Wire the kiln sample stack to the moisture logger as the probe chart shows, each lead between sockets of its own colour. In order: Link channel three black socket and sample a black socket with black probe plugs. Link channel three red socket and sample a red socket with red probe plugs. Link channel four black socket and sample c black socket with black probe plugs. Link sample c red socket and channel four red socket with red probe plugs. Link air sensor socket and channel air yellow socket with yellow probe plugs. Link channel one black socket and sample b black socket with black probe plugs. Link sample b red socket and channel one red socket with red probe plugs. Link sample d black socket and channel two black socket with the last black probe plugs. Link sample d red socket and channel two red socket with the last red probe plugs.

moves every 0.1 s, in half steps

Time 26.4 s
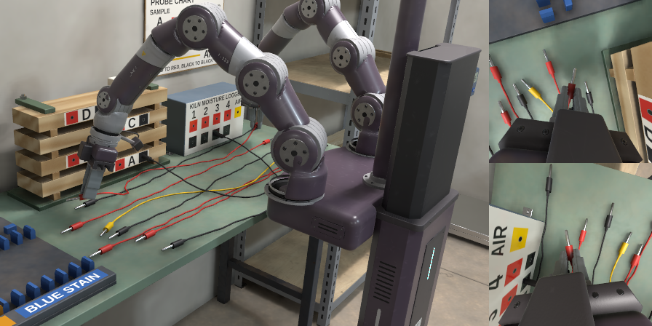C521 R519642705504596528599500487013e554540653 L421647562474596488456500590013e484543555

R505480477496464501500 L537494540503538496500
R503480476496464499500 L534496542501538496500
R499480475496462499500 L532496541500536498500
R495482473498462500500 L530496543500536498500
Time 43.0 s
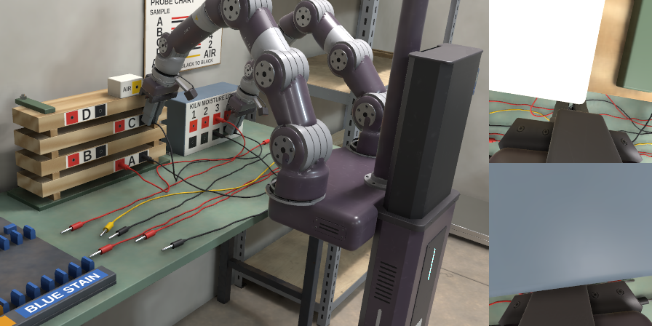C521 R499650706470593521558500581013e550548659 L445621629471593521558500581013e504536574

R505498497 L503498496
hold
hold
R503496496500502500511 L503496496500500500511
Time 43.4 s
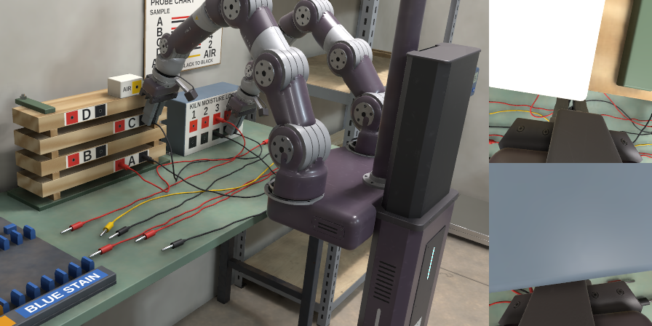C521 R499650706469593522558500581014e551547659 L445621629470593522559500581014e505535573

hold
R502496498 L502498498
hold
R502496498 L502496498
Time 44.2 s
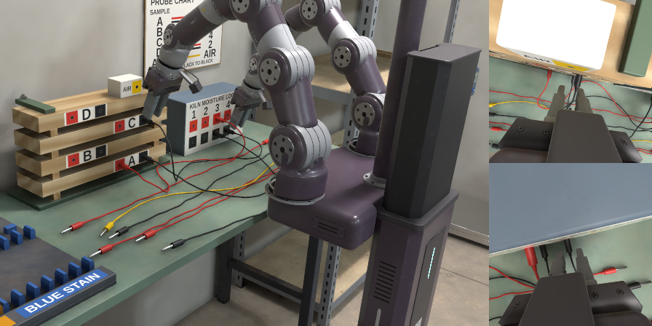C521 R503643704472593523565500576024e554542656 L447614621468593520552500586024e509530568

R524482491493536492500 L489480406500462500500
R526488493493538492500 L482496408498460500500
R528492494495538495500 L479506416498460500500
R528494494495538495500 L478510420500460500500
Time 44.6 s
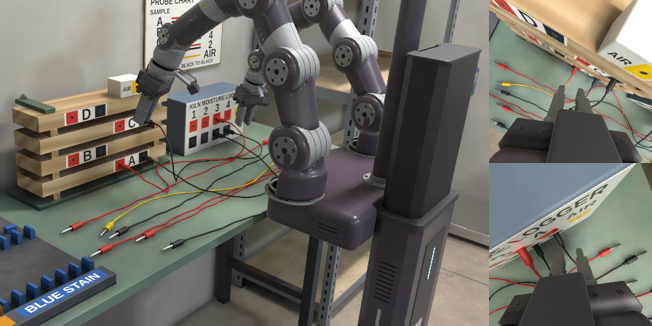C521 R508641703482595525581500558024e555540653 L444613605464593511529500596024e512527560

R528496494495538497500 L479514424500460500500
R526496495495538497500 L476516428498460500500
R527498497496538497500 L475520432498458500500
R525500499498538498500 L475522434498458502500
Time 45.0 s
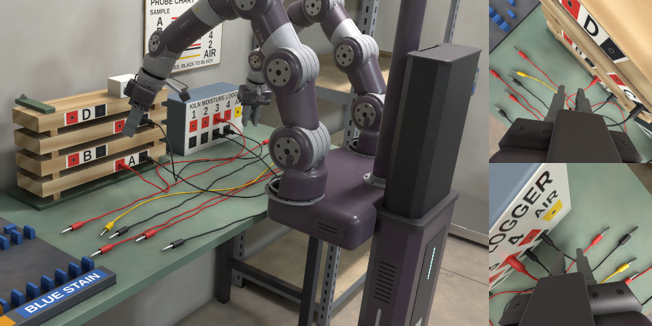C521 R513641702491596525594500534024e556539652 L438616590463593501501499600024e510527558

R524500501498540500500 L477522434498460502500
R524496503500538500500 L477520436500460500500
R525496505502538500500 L477522436500460500500
R525496507502538498500 L475524434498460500500
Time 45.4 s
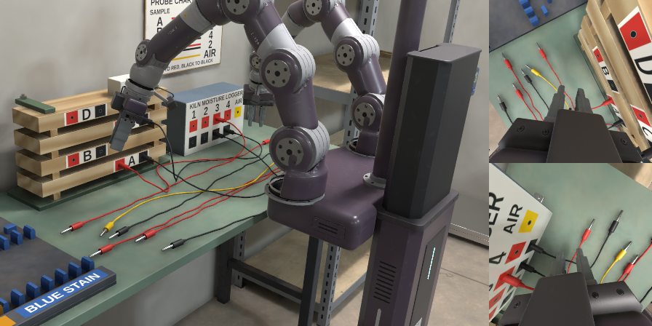C521 R519641703499596527600500503024e556539652 L433622575465593489469500595024e505529557

R525496509504538499500 L475524435498460502500
R522496511504538499500 L475524435500460502500
R524498513506538499500 L475528434500460502500
R523498515509538498500 L475532432500460500500
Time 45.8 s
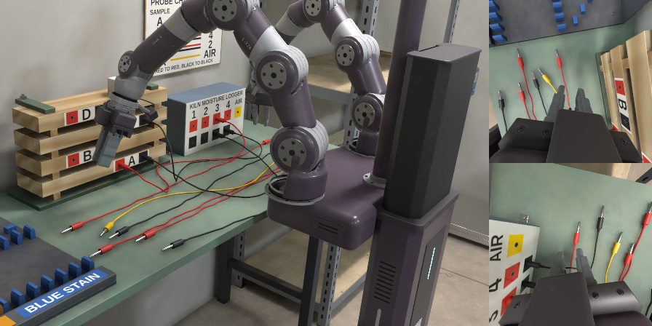C521 R523641706508595529597500475024e556539653 L427628562469593479443500582024e498533555

R523500517509538498500 L473538433498460500500
R525500517507536495500 L471546433498462502500
R523506515507532495500 L473552441500466502500
R518508512507526497500 L479552453500472502500
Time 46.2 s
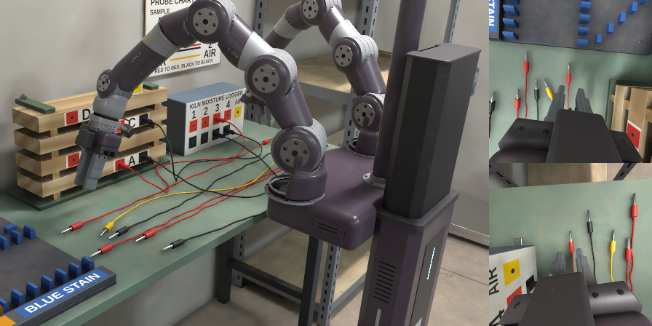C521 R528642709518593531587500451024e555541655 L421638549476593472423500564024e488540553

R514510509505520497500 L485544466500480502500
R509512506502512498500e492512507 L490530480500488502500e470518498
R505512503e492506511 L494518491e484508501
R502508502502500500500 L499512496
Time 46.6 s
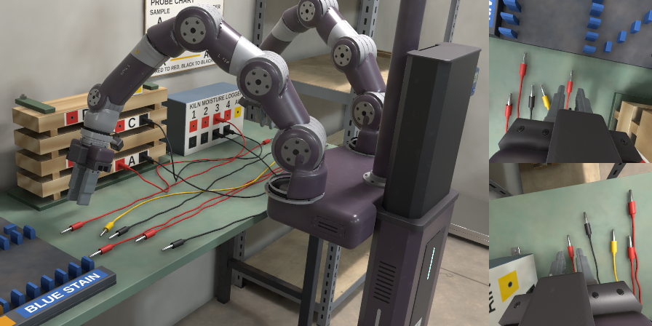C521 R529644711521593531583500445024e553543657 L418644545478593470419500558024e482544552

hold
L502500498500500500500
R502498498 L502498500
L502498500
hold
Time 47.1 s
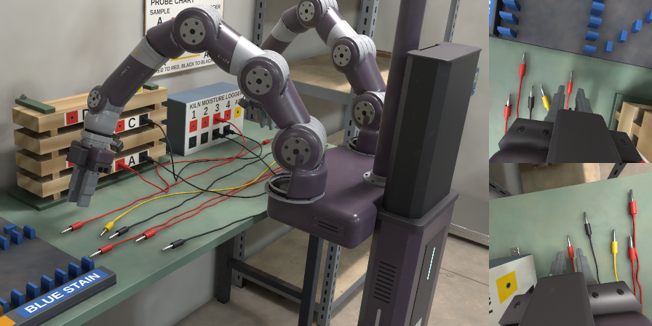C521 R529644711521593532584500445024e553544657 L419644545478593470419500558024e482545552

hold
R498516498 L502516500500498500500
R497534495 L502534502500496500500
R495548495 L502548502500496500500
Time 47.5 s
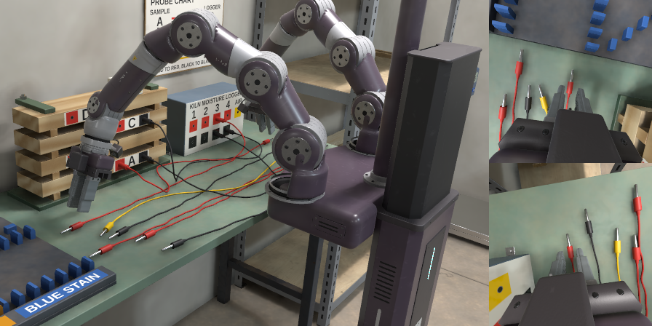C521 R529649710521593531584500445024e551546658 L418649546479593469418500557024e480547552

R497550495500502502500 L502552502500496500500
R499542496 L502542500
R500530498500500500500 L502528500
R502516498 L504516499
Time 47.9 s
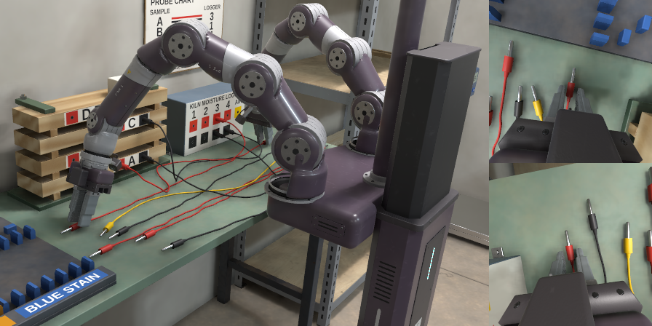C521 R528657710521593531583500444024e548551660 L418657546479593469417500556024e476553553

R502510498 L502510498
hold
hold
hold
hold
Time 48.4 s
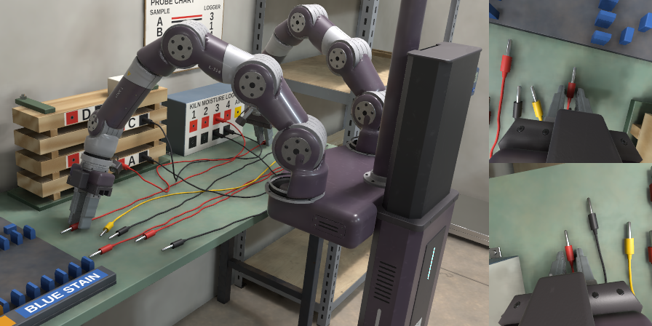C521 R528658710521593531583500445024e548552661 L419658546479593469417500556024e476554553

R502502500500500500476 L500500500500498500476
hold
hold
hold
R505490497 L502488500500502500500
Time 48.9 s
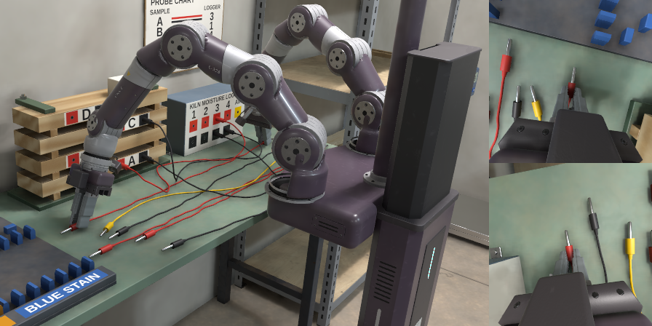C521 R528658710521593531583500445013e548552661 L418658546479593469416500555012e476554554

R505472497498498500500 L504466501500504500500
R503458496498490502500 L505442507500512500500
R503458495495476503500 L507426516500524500500
R501464494493468505500 L510420522500534500500
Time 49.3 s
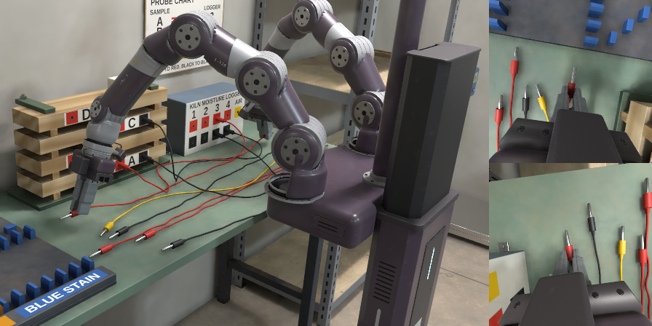C521 R528652709517593531588500452013e551546658 L419648548476593471422500563012e481547553

R499468494491466504500 L509424526500536500500
R497472493491466502500 L509434526500536500500
R495472493493464503500 L510440529500538498500
R495474493493464503500 L512446531500538498500
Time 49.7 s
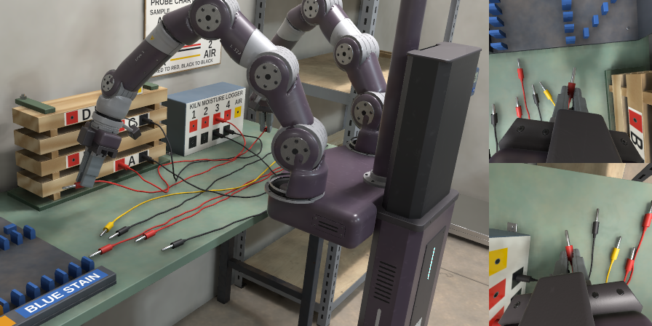C521 R527646708507595529597500476012e556541656 L421634553469593478442500581012e491537552

R498474491494464501500 L515452534500538500500
R497476493496464501500 L519458537500538500500
R496478491496464501500 L522464541500538498500
R494480489496464499500 L523470546500538498500
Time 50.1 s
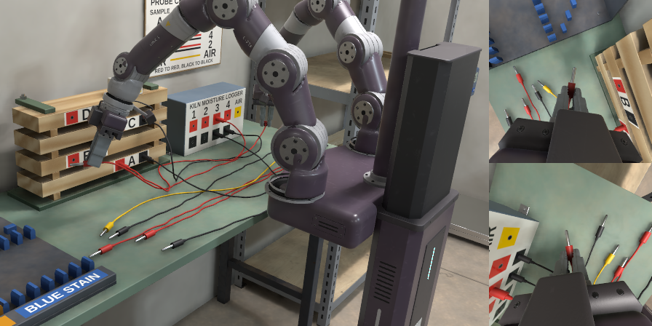C521 R526641706499596527600500503012e560537654 L425625561464593487467500594012e499531552

R492480488498464500500 L523474546500538500500
R490480488500462500500 L527480546500538500500
R489482485500462500500 L529484549502538498500
R487486483502464500500 L530488551502538498500
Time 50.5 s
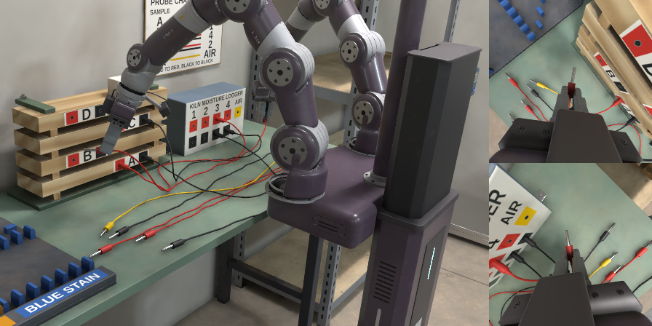C521 R524637704492596525596500529012e562534651 L430621571462593497493500600012e505528553

R485490483504464503500 L530490551500538500500
R483490482504464503500 L532492552500538500500
R481492482504464503500 L532494554502538498500
R479496483505464503500 L533496556502538498500
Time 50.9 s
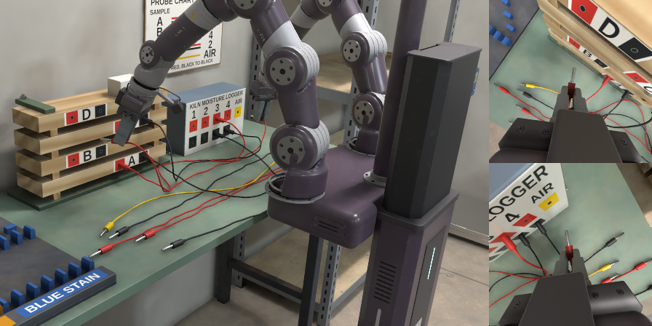C521 R520635700485596525584500554012e563532649 L436619582463593508521500598012e509526554

R475498485505464505500 L533496560500538498500
R472500488505466505500 L532498564500538500500
R471504494505464507500 L530502572502538500500
R472508498505468507500 L524506570502534498500
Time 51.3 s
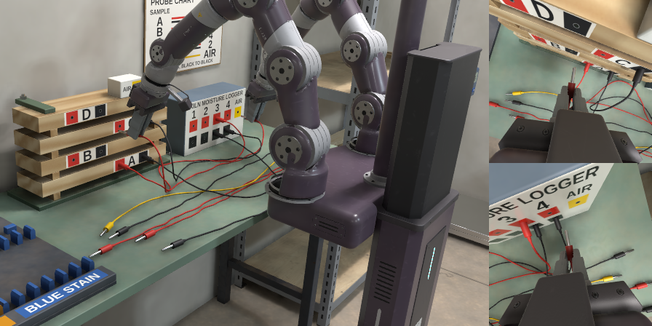C521 R514636698475594524568500574012e563533649 L442619596466592517547501588012e511526556

R477508501505476505500 L513510558502526498500
R483504503504486503500 L500510539502516498500
R487500503 L493504523500508500500
R489498504500498502500 L492500511
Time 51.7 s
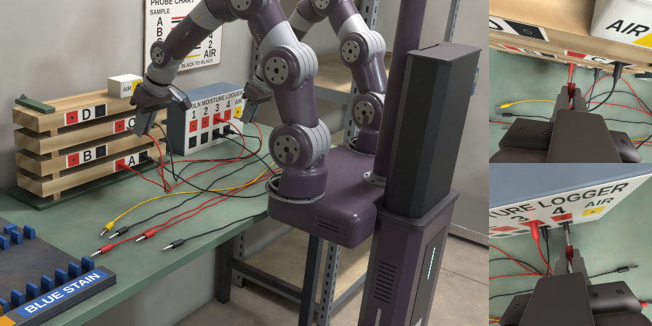C521 R510637699470593522559499581012e561534650 L443621605470593522558500581012e508528560

R493498505 L493498505
R497498504 L495498503
hold
hold
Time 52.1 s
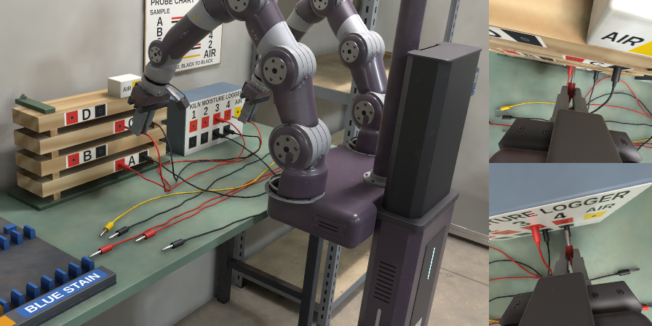C521 R509637699469593522558500581012e561535651 L442621606469593522558500581012e507529561

R500498498
hold
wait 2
R495498503 L494500499
R489498506 L487500501502500500500
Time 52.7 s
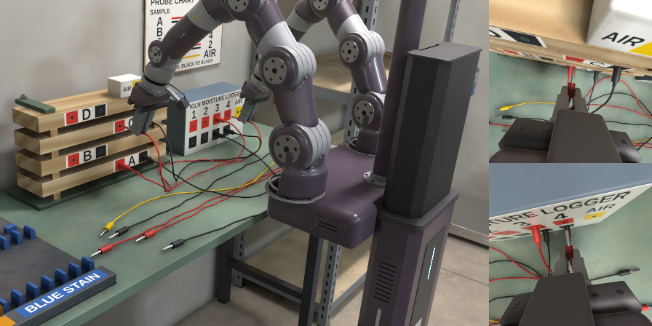C521 R508637700469593522558500581012e560535651 L441621606469593522558500581012e507529561

R486498507 L485500505
R486498507 L486498507
R488498508500500500500 L486498507
R485496511 L485496511
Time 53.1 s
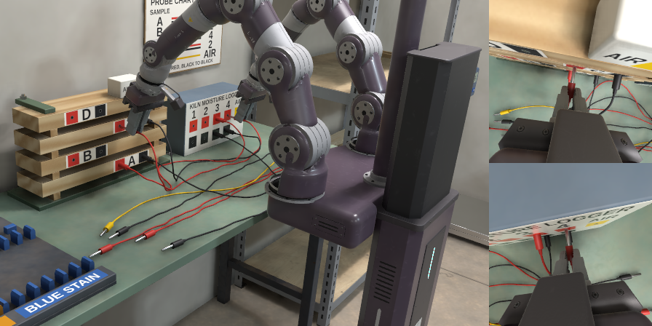C521 R505637702470593522558500581012e559537652 L438621608469593522558500581012e504530562

R483496513 L483498513
R479498514 L481498514
R479500514 L479498514
R476498517 L476498516
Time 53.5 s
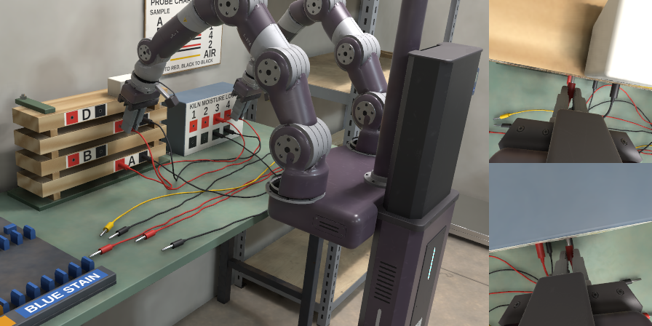C521 R502637704470593522558500581012e556539654 L435621610470593522558500581012e501533565

R476498517 L476498516
R471500521 L472498519
R476500519 L474500517
R483500513 L483498513
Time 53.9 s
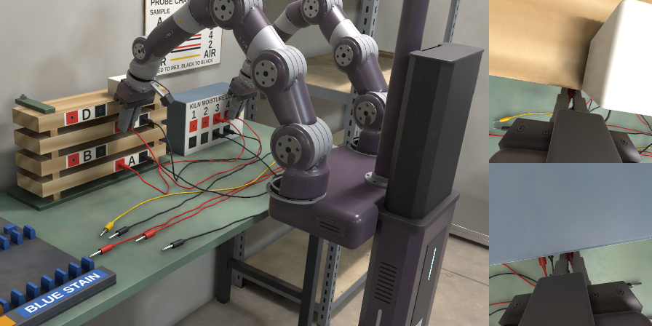C521 R499637706471593521558500581012e554541656 L432621612471593521558500581012e499535566

R490500508 L491498506
R495500503 L496498501
R500500500 L502498498
R504500499 L505498497
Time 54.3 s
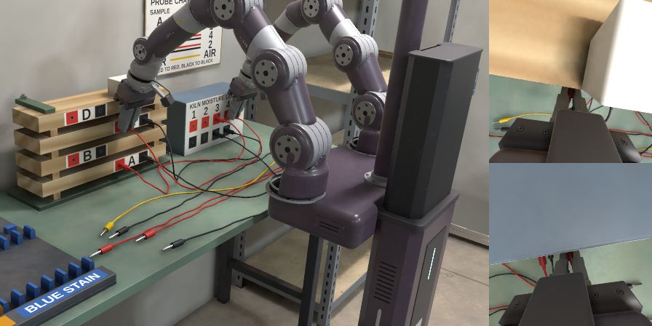C521 R499637706470593521558500581012e555540655 L432621612470593522558500581012e499534566

R505498497 L505498495
hold
hold
hold
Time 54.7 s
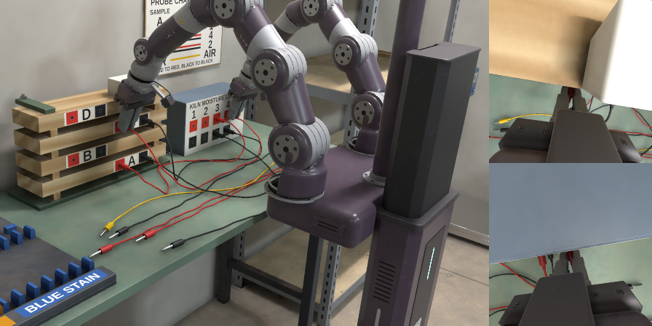C521 R499637706470593522558500581012e555540655 L432621612469592523559500581012e500533565

R502498498500500500512 L505498497500500500512
hold
hold
R502498498
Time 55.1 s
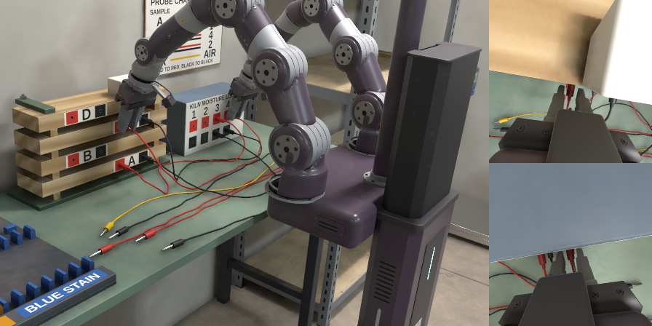C521 R500637705470593522558500581024e555540655 L433621612469592523559500581024e500533565

R502496498 L503496496
R508482493 L508478491
R517466489500502500500 L516460481498496498500
R527458487498512498500 L518456465498482498500
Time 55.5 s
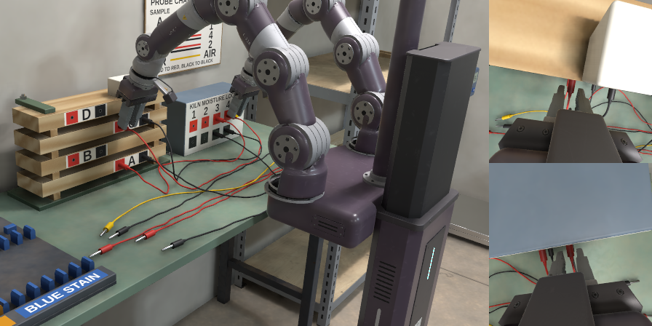C521 R500635705470593522558500581024e557537653 L434619611469593522558500581024e503531563

R535462487497524495500 L515464448497470495500
R539474490495530495500 L510478443495462493500
R539488492495532495500 L506492442495460493500
R539498492495534495500 L504502444497460493500
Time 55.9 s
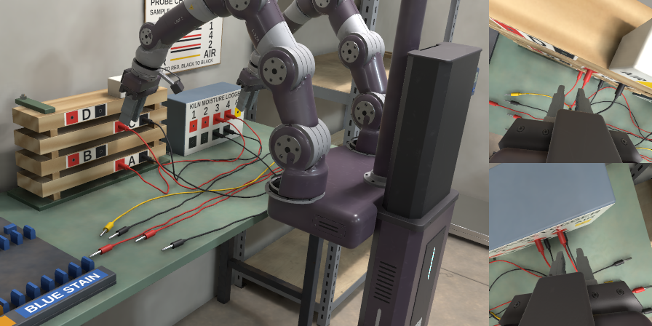C521 R509628703477594524573500568024e561533649 L436612599469594513536500593024e507528559

R539502492495532495500 L505508446497462493500
R538504494495532495500 L505512448497460493500
R536506493495532495500 L504512452499460494500
R532508492496532497500 L503512456499462496500
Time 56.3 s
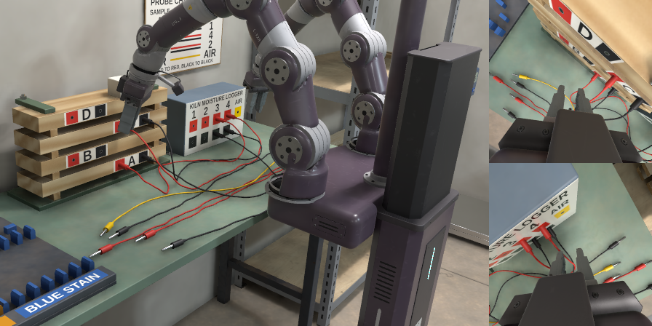C521 R516630701486596525587500549024e563532648 L437615588471596503508499600024e507527557

R532508492496532497500 L503512458499462496500
R532508494496532497500 L505514458499462496500
R532508494498532498500 L505516458498462498500
R530510494498532500500 L505516458500462500500
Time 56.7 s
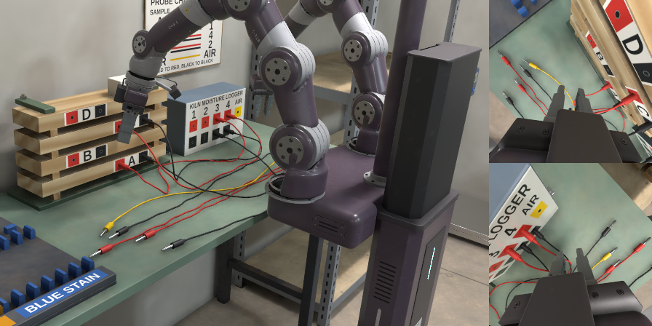C521 R523632700493596526596500527024e564531647 L437618580474597495480500598024e506528556

R530510494498532500500 L504514460500460500500
R530508494500532500500 L504514460500460500500
R530508494502532500500 L504516460498462500500
R530510494502532500500 L504518460498462502500
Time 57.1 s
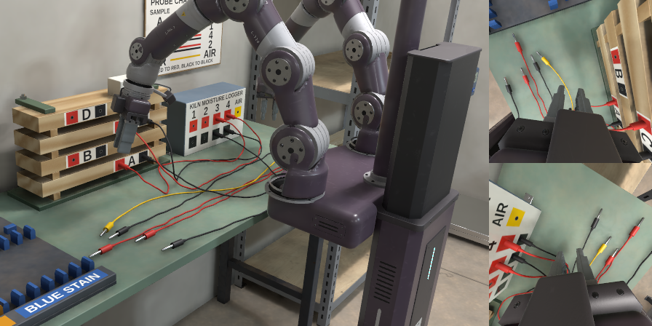C521 R529634699499596526600500503024e564531647 L438622571477597488453500588024e504529555

R530510494502532498500 L504518462498462502500
R530510494502532498500 L502518462497462504500
R530510494504532499500 L502520460497462504500
R532512492504532499500 L502522460497462504500
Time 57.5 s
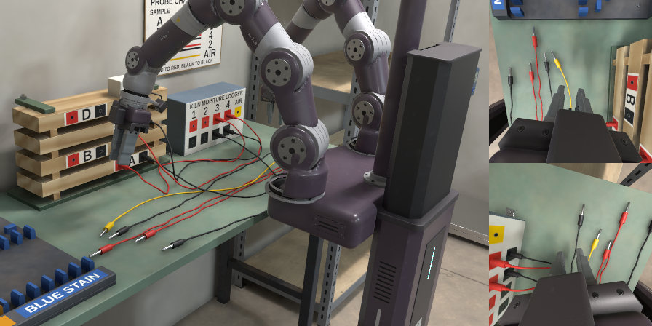C521 R534636698505596527598500483024e565532647 L438625564479596481433500574024e502530554

R532512492505532497500 L502522460495462503500
R534510495507532497500 L502524460495462503500
R534512495507532497500 L502528460493462505500
R536512493507532497500 L500532461493462505500
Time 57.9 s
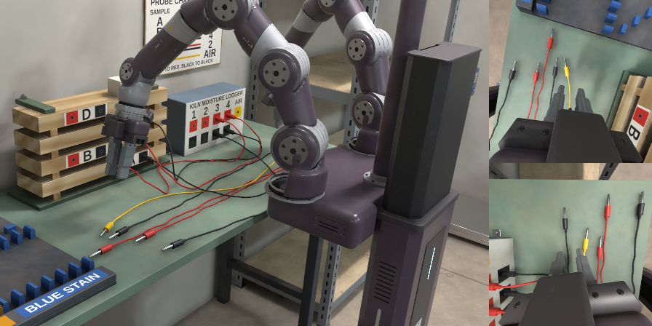C521 R541639697514595529590500457024e565532647 L438632555484595472413500549024e497533554

R539514492507532497500 L499538463493462503500
R537512491505528497500e494502509 L498538471493466503500e479518502
R534512493505522497500e495498505 L497538477493474503500e464524507
R528510494503516496500 L495532485496482501500
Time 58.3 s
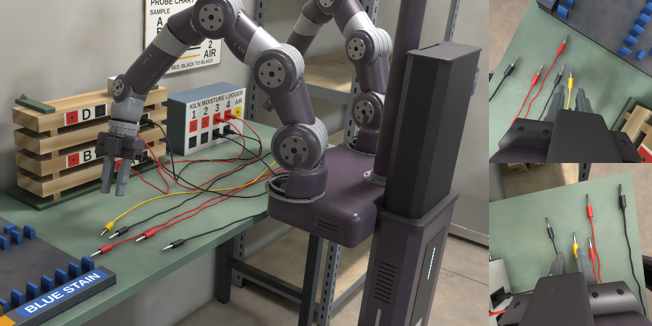C521 R549642696521593529580500440024e564533648 L437640548490593465404500526024e490538554

R520508494502510498500 L496524489498488502500
R513506497500504498500 L499514494
R506506499 L502508498
hold
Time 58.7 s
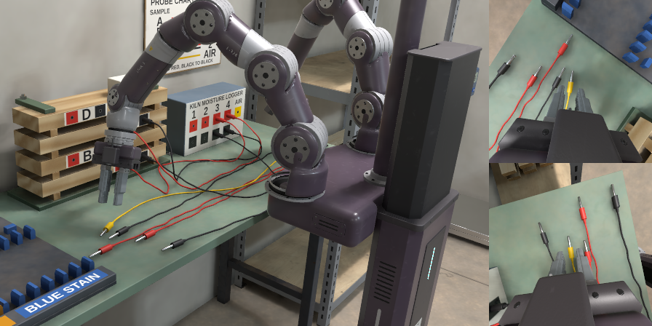C521 R551644695524593529577500436024e564534649 L436644547492593464402500521024e487541555

hold
hold
hold
R497516495 L500516500
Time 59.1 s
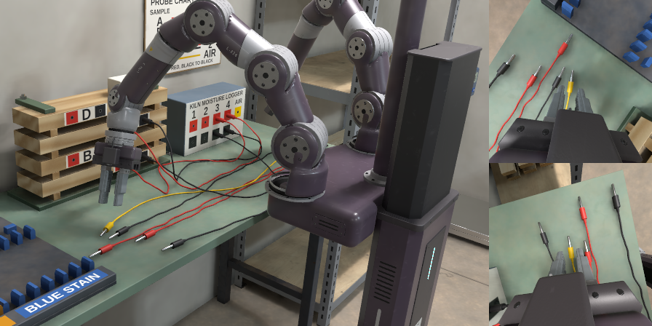C521 R551645695524593529577500436024e564534649 L436645547492593464402500521024e487541555

R493534492 L500536502500498500500
R491548494500502502500 L497550504
R493550494 L497552504500498500500
R497542495 L502542500500498500500
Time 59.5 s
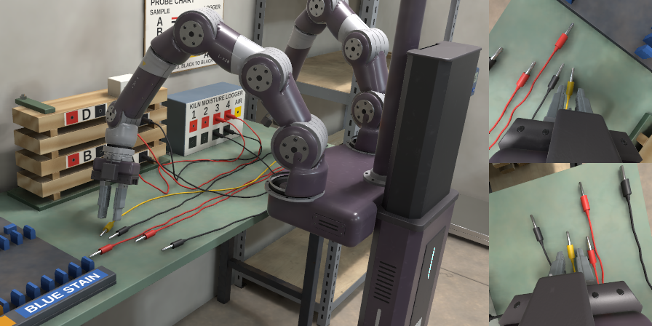C521 R549655694524593528577500436024e559540653 L436655548493593463402501520024e482547556

R501530496 L502528500
R502518498 L502516498
R502508500 L502508500
R502502500
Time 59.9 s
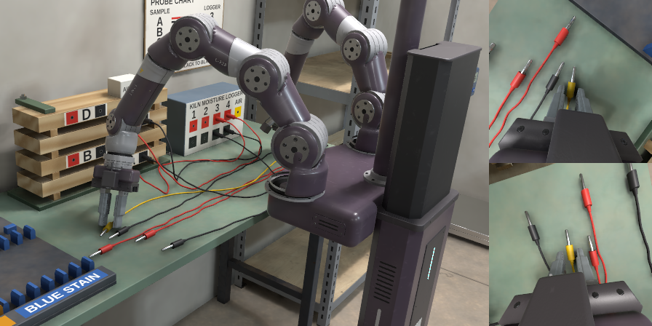C521 R549658694524593529577500436024e557543655 L436658548493593463402500519024e480550557

L502500500
hold
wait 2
R500500498500500500476 L502500500500500500476
hold
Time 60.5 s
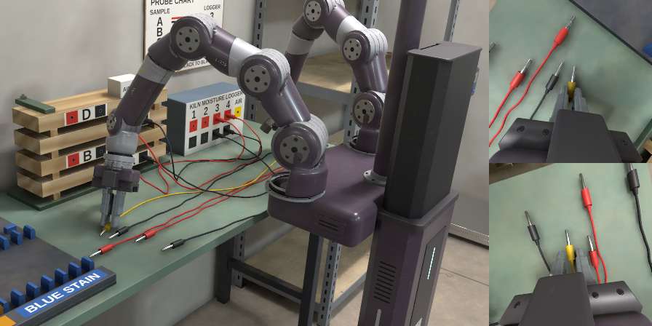C521 R549658694524593529577500436013e557543655 L436658548493593463402500519013e480550557

L502500498
hold
R502496498 L502496498
R502480500 L502476500500502500500
R500464502500496500500 L502450502500506500500
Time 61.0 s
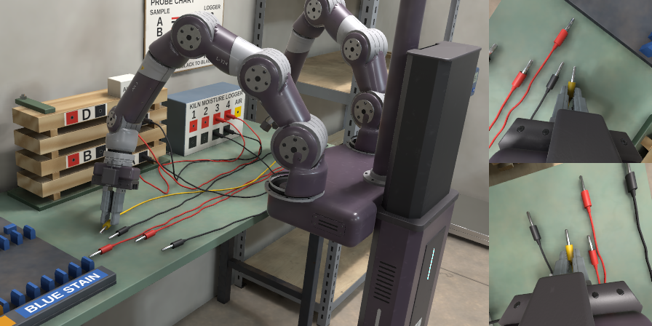C521 R549656694524593529577500436013e558542654 L436655548492593463402500521013e481549557

R495458503498486502500 L502424509500520500500
R491462504495474503500 L503410515500532500500
R488468508495468505500 L502410521500538498500
R486472507493468505500 L502418521500540498500
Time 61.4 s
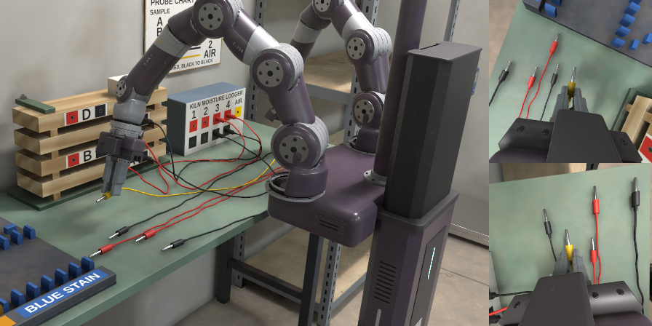C521 R547649695516594530588501452013e562536651 L436638551484593466409500543013e491538555

R484476507493468503500 L502426521500540498500
R484478509493468503500 L500428520500540500500
R484480509495466503500 L502430519500540500500
R482482508495466503500 L502434519500540500500
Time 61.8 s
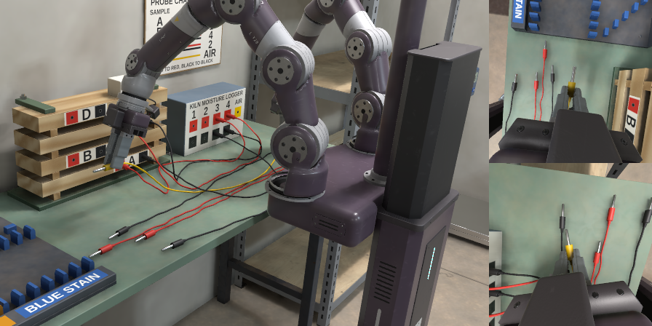C521 R543644697507596528597500474013e565533650 L436623556474593472426500567013e502529553

R482484508496468501500 L502436521500540500500
R482484508496468501500 L503438523500540500500
R482486508498466502500 L505442527500538498500
R481486510498466502500 L508446532500538498500
